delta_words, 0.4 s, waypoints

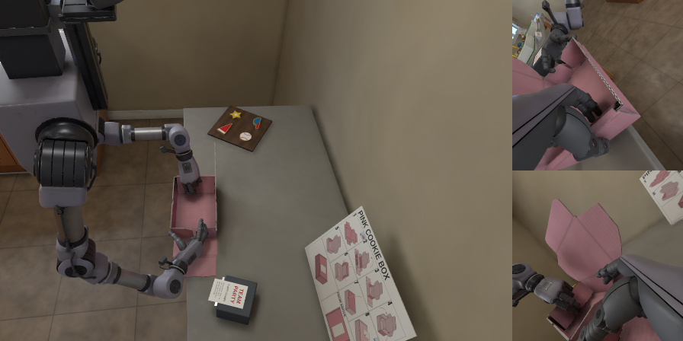R -155 1177 704, -31 14 94, 93 -15 33, 96, tips 15 -14 122, 26 105 125, 5 102 126, -11 40 66, -27 38 60. L -167 1212 940, 21 95 25, -14 -22 97, 40, tips 15 -27 125, 24 -82 125, 5 -80 126, -11 -40 66, -27 -38 59. Base. Camera 1252, 6 76 65, 100 -8 0

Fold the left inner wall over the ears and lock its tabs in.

R right 2 down 2 near 4 ccw 4t500502501i500501500m500505499r500500501l500500500 L down 2 away 6 tipaway 0 close 9t501492498i500504500m500505499r500500499l500501499 B500500500
